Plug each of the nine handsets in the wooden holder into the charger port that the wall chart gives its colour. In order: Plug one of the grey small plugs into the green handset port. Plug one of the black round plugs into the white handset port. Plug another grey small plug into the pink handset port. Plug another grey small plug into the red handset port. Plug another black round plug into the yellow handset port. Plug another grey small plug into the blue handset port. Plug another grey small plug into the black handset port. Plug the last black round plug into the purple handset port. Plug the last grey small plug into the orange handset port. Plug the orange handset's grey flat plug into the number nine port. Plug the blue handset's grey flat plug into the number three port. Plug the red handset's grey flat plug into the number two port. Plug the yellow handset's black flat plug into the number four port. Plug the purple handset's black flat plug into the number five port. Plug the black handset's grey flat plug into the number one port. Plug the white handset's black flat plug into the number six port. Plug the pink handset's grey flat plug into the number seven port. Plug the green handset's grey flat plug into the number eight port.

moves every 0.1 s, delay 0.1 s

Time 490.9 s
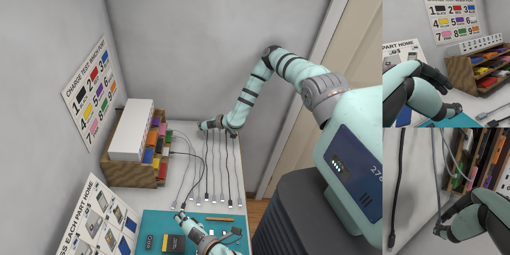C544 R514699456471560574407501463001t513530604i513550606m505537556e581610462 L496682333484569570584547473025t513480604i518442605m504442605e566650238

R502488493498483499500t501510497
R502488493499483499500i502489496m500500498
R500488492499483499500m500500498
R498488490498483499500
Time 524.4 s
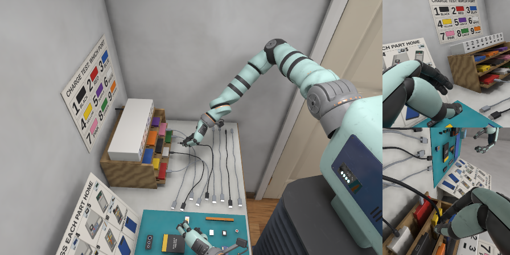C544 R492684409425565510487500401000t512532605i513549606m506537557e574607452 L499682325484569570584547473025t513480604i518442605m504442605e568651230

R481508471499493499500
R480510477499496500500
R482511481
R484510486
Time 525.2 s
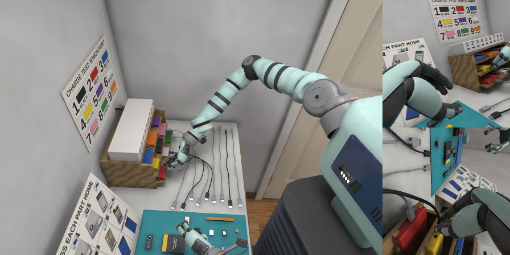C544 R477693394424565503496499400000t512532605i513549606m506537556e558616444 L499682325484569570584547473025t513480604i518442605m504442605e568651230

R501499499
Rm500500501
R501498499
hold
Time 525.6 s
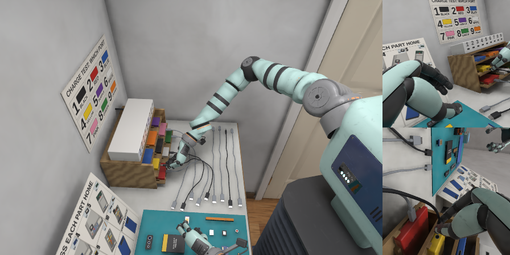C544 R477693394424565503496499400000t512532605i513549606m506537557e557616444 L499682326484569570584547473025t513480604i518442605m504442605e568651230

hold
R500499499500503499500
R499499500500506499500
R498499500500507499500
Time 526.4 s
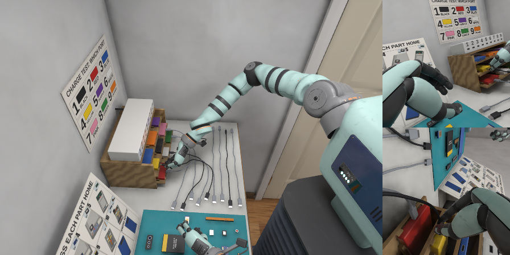C544 R475694394427567511485500401000t512532605i513549606m506537557e561622444 L499682326484569570584547473025t513480604i518442605m504442605e568651230

hold
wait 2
R501498499
R500499498
Rt502507498
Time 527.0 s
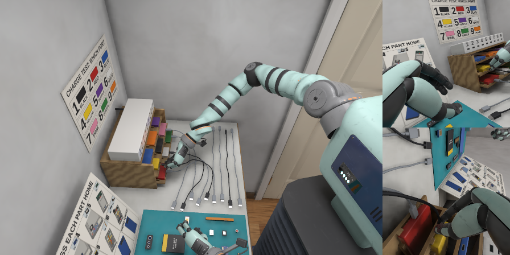C544 R475694394427567511485500401000t512532605i513549606m506537557e561622444 L499682326484569570584547473025t513480604i518442605m504442605e568651230

R499498499
R499498500
R499497500
hold
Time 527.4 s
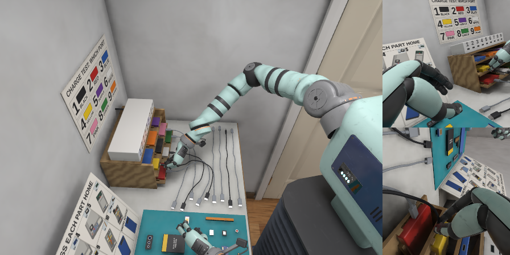C544 R475694394427567511485500401000t513532605i513549606m506537557e560622444 L499682325484569570584547473025t513480604i518442605m504442605e568651230

hold
hold
Rt501509497i501493498m500500499
Ri501492498
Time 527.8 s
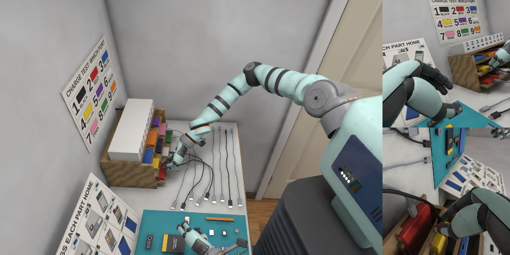C544 R475694394427567511485500401000t513532605i513549606m506537557e560622444 L499682325484569570584547473025t513480604i518442605m504442605e568651230

R499499499t501514495i502487496m500500498
R497499499t502520492i503480492
R496499500t502522490i504478490m500500498
Rm500500498
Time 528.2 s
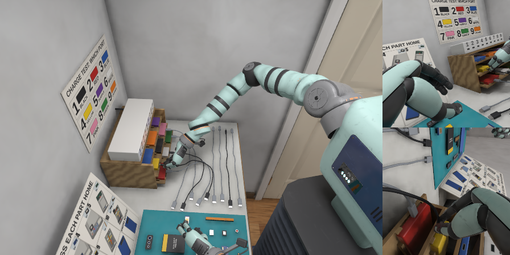C544 R474694394427567511485500401000t513533605i517548606m506537555e559621443 L499682325484569570584547473025t513480604i518442605m504442605e568651230

R497498499
R496498499
R496498499
R495498500
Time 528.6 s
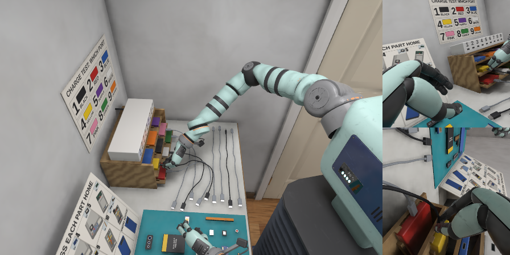C544 R473694394427567511485500401000t513533605i514548606m506537554e558621443 L499682325484569570584547473025t513480604i518442605m504442605e568651230

R495499500
hold
R496498499
R496498500
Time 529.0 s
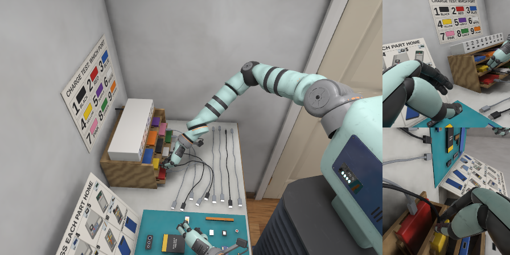C544 R472694394427567511485500401000t513533605i514548606m506537554e557620442 L499682325484569570584547473025t513480604i518442605m504442605e568651230

R496498500
R495499499
hold
Rt504522491m500500499
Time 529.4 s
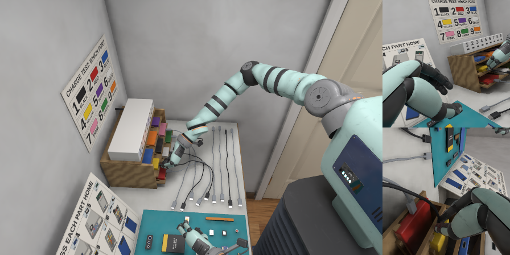C544 R472694394427567511485500401000t513533605i514548606m506537554e556620442 L499682325484569570584547473025t513480604i518442605m504442605e568651230

hold
hold
R498499500t502519492i502483493
R499499500t502516494i501486495
R501499500t502514495i501488496
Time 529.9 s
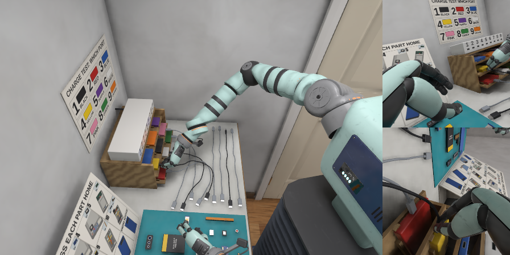C544 R472694394427567511485500401000t513533605i514548606m506537553e557620442 L499682325484569570584547473025t513480604i518442605m504442605e568651230

R502498499t502513496i501489496
R502498499t503512496i502489496
R503498499t503511496i502490496
R504499499i502491497
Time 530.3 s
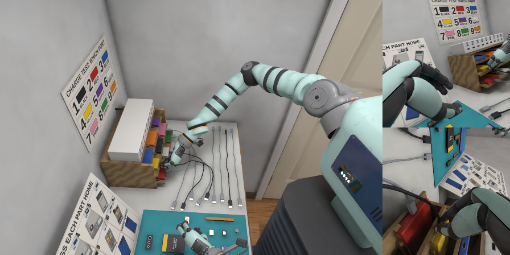C544 R472694394427567511485500401000t513532605i513549606m506537553e558621443 L499682326484569570584547473025t513480604i518442605m504442605e568651230

Rt503508498i501493498m499500501
Rt502506498i500494498m499500502
Rm500500503
R502498499t503507498
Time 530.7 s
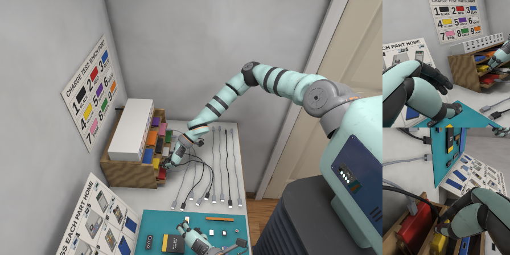C544 R473694394427567511485500401000t512532605i513549606m505537554e559621443 L499682325484569570584547473025t513480604i518442605m504442605e568651230

Rt503508498i501493498
Rt502506498i501494498
Rt500502499i500498499
Rt500499500i500501500m500500499
Rt500498500i500501500
Rt501498500i500502500
Rt501497500i500502500
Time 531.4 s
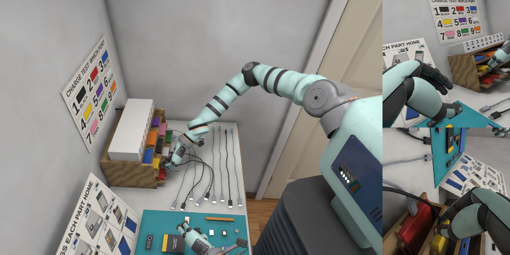C544 R473694394427567511485500401002t512530605i513551606m506537555e559621443 L499682325484569570584547473025t513480604i518442605m504442605e568651230

Rt500494500i499505500m500500501
Rt500492500i499506500m500500502
Rt500494500i500504500m500498504
hold
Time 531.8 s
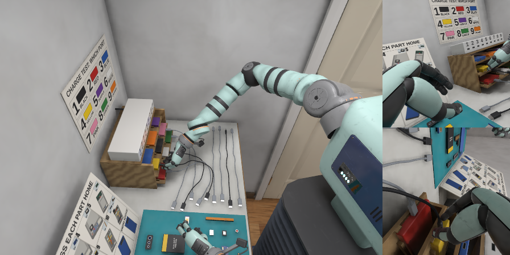C544 R473694394427567511485500401011t512523605i512556606m506537557e559621443 L499682325484569570584547473025t513480604i518442605m504442605e568651230

Rm499499504
Ri500499500m499500502
Rm500500502
Rm500500502
hold
Rm500501501
Rm500501501
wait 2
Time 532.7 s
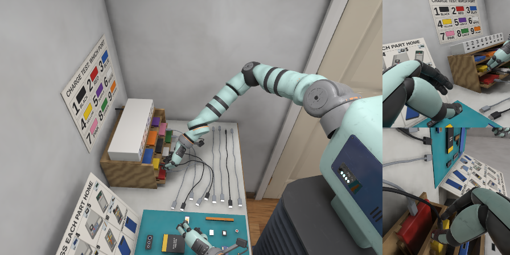C544 R473694394427567511485500401011t512522605i513556606m505536562e559621443 L499682326484569570584547473025t513480604i518442605m504442605e568651230

hold
Re496496499
hold
Re492491498
Re489487497
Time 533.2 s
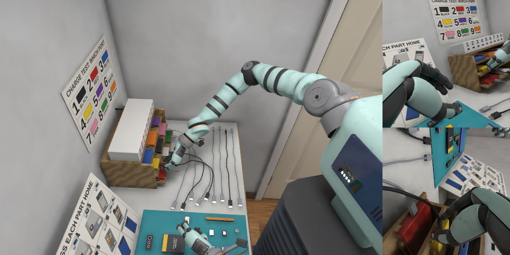C544 R473694394427567511485500401011t512522605i513556606m505536562e557619442 L499682326484569570584547473025t513480604i518442605m504442605e568650230

R503496499
R505493499
R509489498
R512485497
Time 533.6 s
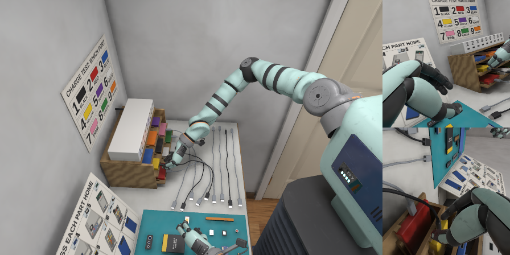C544 R475692394427567510485499401011t512522605i513556606m505536562e557615443 L499682326484569570584547473025t513480604i518442605m504442605e568650230

R515485497500501500500
R516487497500503500500
R518492500500508501500
R519497504501514501500
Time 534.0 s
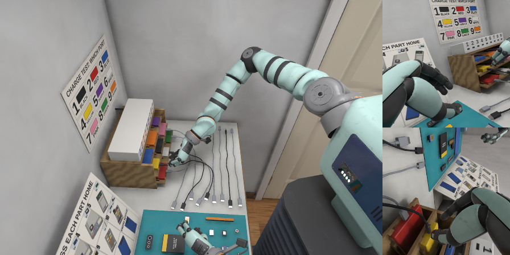C544 R481687394427567515480499402011t512522605i513556606m505536562e556605444 L499682325484569570584547473025t513480604i518442605m504442605e568650230

R519499510501517500500
R519500516501518500500
R519499520502518501500
R519499525502517501500
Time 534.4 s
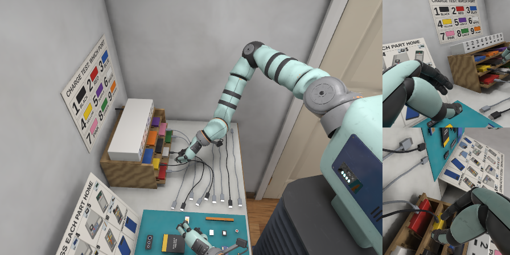C544 R490688401433565535455501411011t512522605i513556606m505536562e558602446 L499682326484569570584547473025t513480604i518442605m504442605e568650230

R518500527501517501500
R517500529502518501500
R517499531502518501500
R517499531501517502500
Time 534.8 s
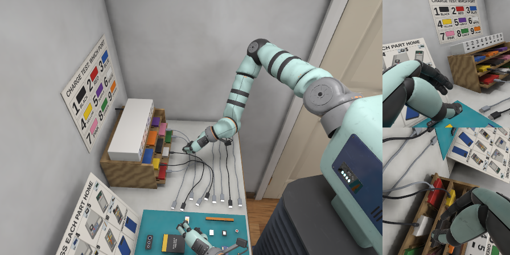C544 R498688415444564553433502426011t512522605i513556606m505536562e563601448 L499682326484569570584547473025t513480604i518442605m504442605e568650230

R517499531502517502500
R518500530502518501500
R518500529502518501500
R519500528502517501500
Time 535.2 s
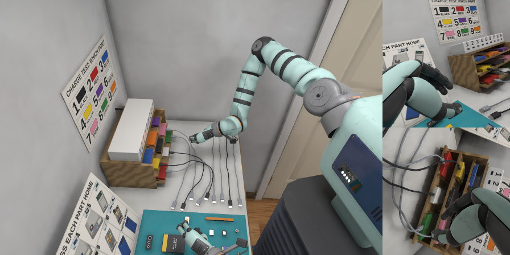C544 R506689429459562567416502446011t512522605i513556606m505536562e567600450 L499682326484569570584547473025t513480604i518442605m504442605e568650230

R521503528501517501500e502500501
R523506528501517501500
R524508529502516501500
R525510531502516501500
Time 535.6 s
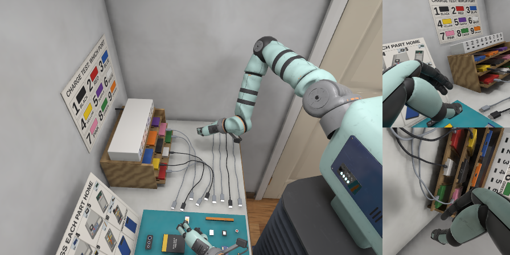C544 R516692442476560576405501469011t512522605i513556606m505536562e569601450 L499682325484569570584547473025t513480604i518442605m504442605e568651230

R524514530502517501500
R522516528502517501500
R518517524501516501500
R514518520501514501500
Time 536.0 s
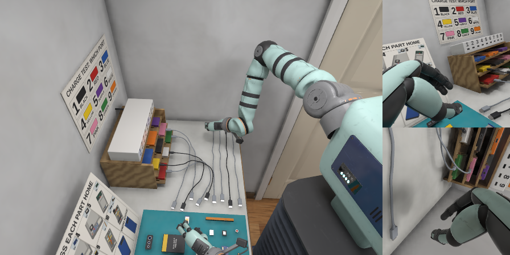C544 R526699455494558581400500493011t512522605i513556606m505536562e570606451 L499682326484569570584547473025t513480604i518442605m504442605e568651230

R509518514501511500500
R506518509501507500500
R503517506500504500500
R502515504500503500500
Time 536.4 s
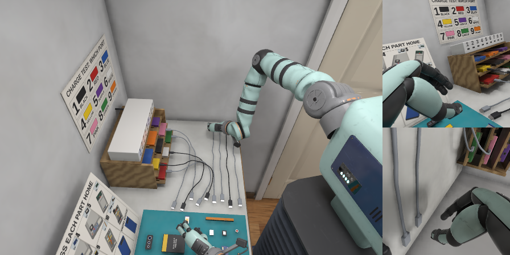C544 R529708460504557582400500505011t512522605i513556606m505536562e569614449 L499682325484569570584547473025t513480604i518442605m504442605e568651230

R502510502
R501505501
hold
hold
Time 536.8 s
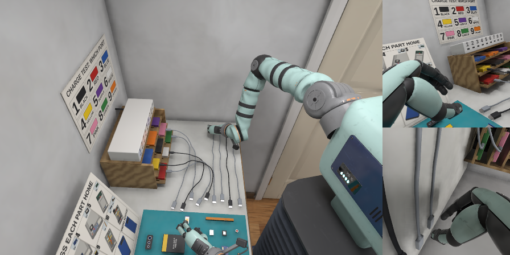C544 R529711461505557582400500506011t512522605i513556606m505536562e569617449 L499682325484569570584547473025t513480604i518442605m504442605e568651230

R501498499
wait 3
R501499499500500501500
R501500499499500502500
R501501500499500502500
R501502500499500502500
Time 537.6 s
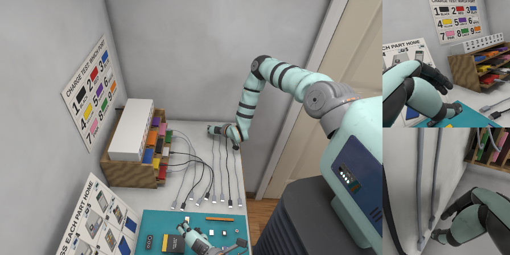C544 R529712461504558581400498506011t512522605i513556606m505536562e569618449 L499682325484569570584547473025t513480604i518442605m504442605e568651230

R501502500499500502500
R501502500
R501503499e496503497
R501504498
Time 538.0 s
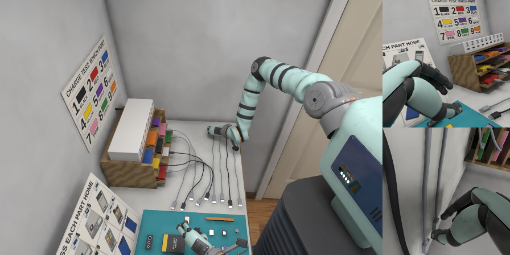C544 R529714461503559581400497506011t512522605i513556606m505536562e568619448 L499682326484569570584547473025t513480604i518442605m504442605e568651230

R501503499
R501502499
R501498500t502500500
Ri500500499
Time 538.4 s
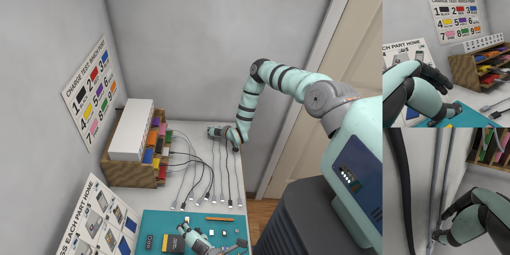C544 R529715461503559581400497506011t511523605i513556606m505536562e568620447 L499682325484569570584547473025t513480604i518442605m504442605e568651230

Rt503500499
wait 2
Rt503501500
Rt502501500i500499500
Rt501504501i500497501
hold
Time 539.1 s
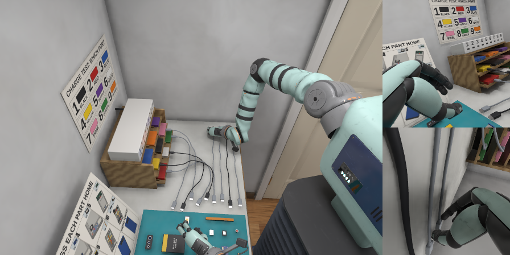C544 R529715461503559581400497506011t512522604i513555605m505537562e568620448 L499682325484569570584547473025t513480604i518442605m504442605e568651230

Rt501504500i500496500
Rt501506500i501493500
R501499499t501506500i501493500
Ri501494500
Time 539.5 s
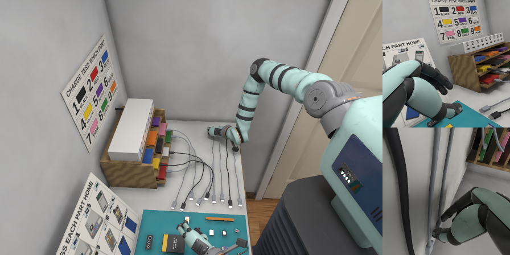C544 R529715461503559581400497506004t512527605i513550606m505537562e568620448 L499682325484569570584547473025t513480604i518442605m504442605e568651230

Rt501502499i500496499
Rt501506498i501493497m500500499
Rt502509497i502490496m500500497
R501500499
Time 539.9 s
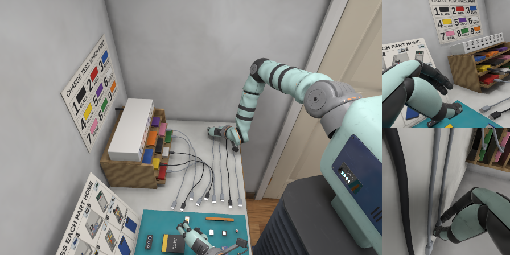C544 R529715461503559581400496506002t512528605i513549606m505537562e568620448 L499682325484569570584547473025t513480604i518442605m504442605e568651230

Ri502490497m500500497
Rm500500497
hold
hold
Rm500500497
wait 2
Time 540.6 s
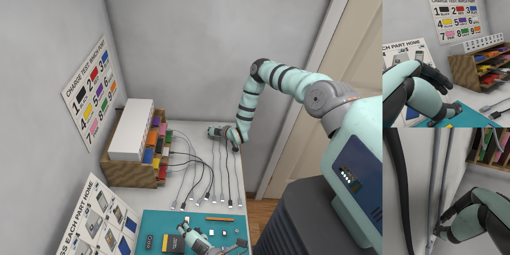C544 R529715461503559581400496506002t512528605i513548606m505537556e568620447 L499682325484569570584547473025t513480604i518442605m504442605e568651230

R502498500m500500498
R502496500
R501495499
R501493499t501506498i501493498m500501499
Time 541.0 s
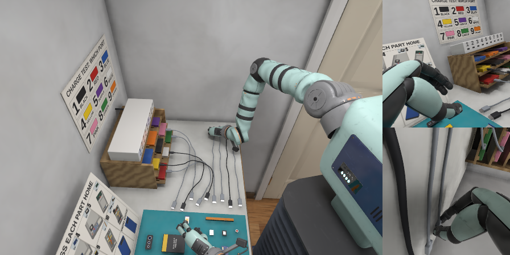C544 R529714461503559580400497506002t512528605i514548606m506537554e568619448 L499682326484569570584547473025t513480604i518442605m504442605e568651230

R501490499500499501500t501505499i500495499m500500501
R501488499500498501500m500500502
R501486500500496500500i500495498
R501485500500493499500m500500502
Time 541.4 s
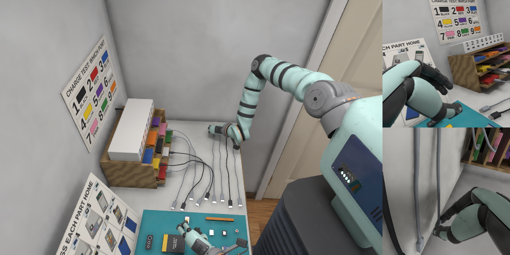C544 R529710461500559580400496503002t512528605i513548606m506537555e569615449 L499682325484569570584547473025t513480604i518442605m504442605e568651230

R501484498499490499500
R501483497499488500500
R499482496499486500500
R498482494499485500500
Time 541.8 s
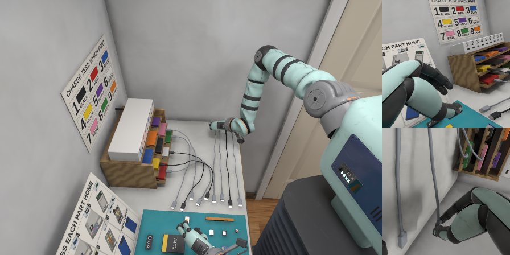C544 R528703460487561578401497485002t512528605i513548606m506537556e572607451 L499682326484569570584547473025t513480604i518442605m504442605e568651230

R497482493499484499500t500507498i501493498
R497483492500483499500t500508498i501492498m500500499
R496484491499483500500t501509497i502491497
R496484492499483500500t501510497m500500498
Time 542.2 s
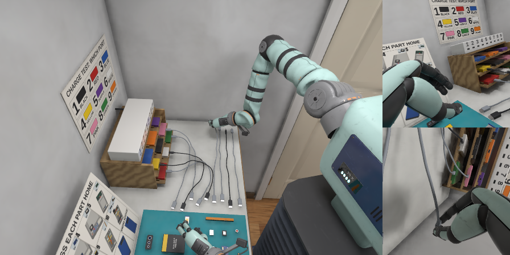C544 R526696457468562572408498462002t512528605i513548606m506537556e574598452 L499682325484569570584547473025t513480604i518442605m504442605e568651230

R495483491499482499500m500500498
R494483490499482499500t501509497i501491497
R493483489499483500500m500501498
R492482488499483500500
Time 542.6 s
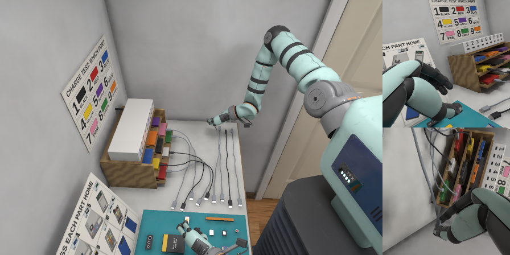C544 R522690452451563561421498439002t512528604i514548606m506537554e577590452 L499682326484569570584547473025t513480604i518442605m504442605e568651230

R491482487498483499500
R489483486498483499500
R488484485499483500500
R487485484499483500500
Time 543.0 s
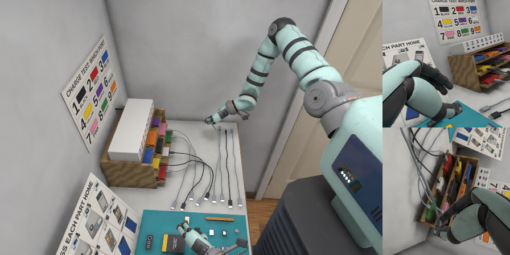C544 R517683446439564546439498421002t512528604i514548606m506538553e578584451 L499682325484569570584547473025t513480604i518442605m504442605e568651230

R486486482499483499500
R486487481499483499500
R485489480498482499500
R485492480499483499500
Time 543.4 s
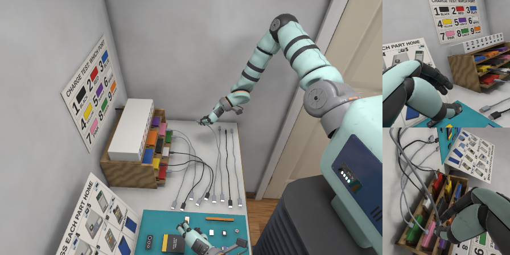C544 R510678437430566527462497408002t512529604i514548606m506538553e578582451 L499682325484569570584547473025t513480604i518442605m504442605e568651230

R485495478499486500500
R484496476499488500500t502506499i501493498
R482496472499490499500t502504499i501495498m500499502
R480497468500492500500m500499503
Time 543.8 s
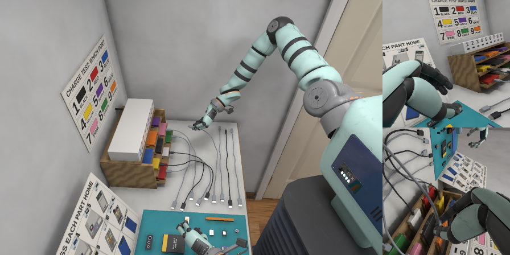C544 R502677427427567513480496402002t512528605i514548606m506538553e575585451 L499682326484569570584547473025t513480604i518442605m504442605e568651230

R479497465500493500500t501505499
R479497463499493500500m500500502
R478496464499492500500e480513495
R477497466500492500500
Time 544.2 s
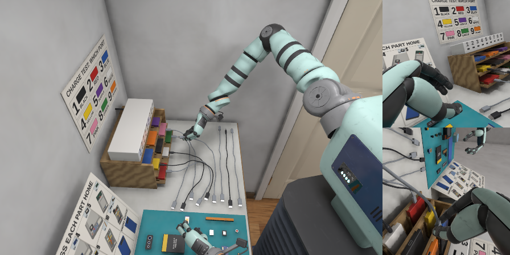C544 R491676411426567504491496401002t512528605i514548605m506537556e569591450 L499682326484569570584547473025t513480604i518442605m504442605e568651230

R476497469500493500500
R477498473499495499500
R479502478499497500500
R481506483
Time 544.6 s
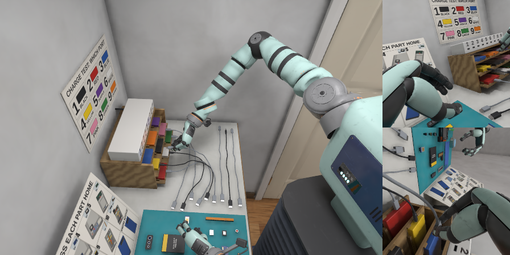C544 R480677399426567497499495400002t512528605i514548605m506537556e559596446 L499682325484569570584547473025t513480604i518442605m504442605e568651230

R483508488e480510489
R484508490t501507498i500494499e480508488
R487507492t501508497i500494498
R491506494t501509498i501492498m500500499
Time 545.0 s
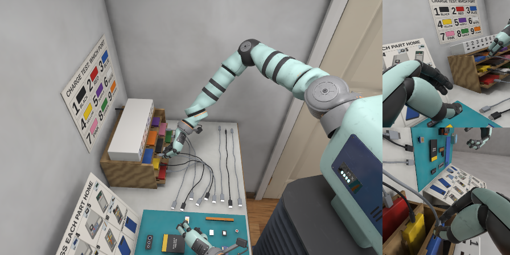C544 R473681395426567497499495400002t513528605i513548606m506537556e551600442 L499682326484569570584547473025t513480604i518442605m504442605e568651230

R495503496t501507498i501493498
R497501498501500500500t501505499i501495499
Ri501495498m500500501
hold
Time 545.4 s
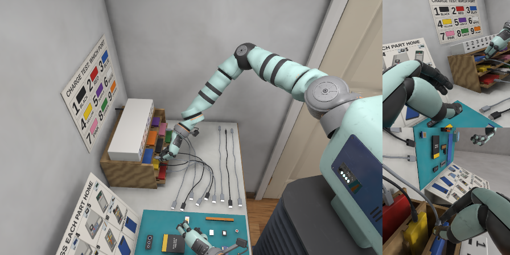C544 R471683394426567498499495400002t513528605i513548606m506537555e549602440 L499682326484569570584547473025t513480604i518442605m504442605e568651230

hold
hold
R500498499500502498500t501507498i501492498
R498497499500503496500t500508498m500500499
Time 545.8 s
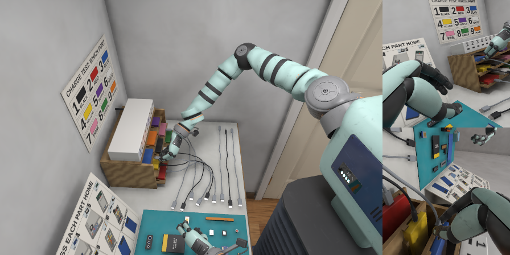C544 R470683394427568499498495400002t513528605i514548606m506537557e549601440 L499682326484569570584547473025t513480604i518442605m504442605e568651230

R497496499500502496500i501491497m500500498e491491493
R497496499500502496500e489491492
R499497499m500500498
R501498499500501499500
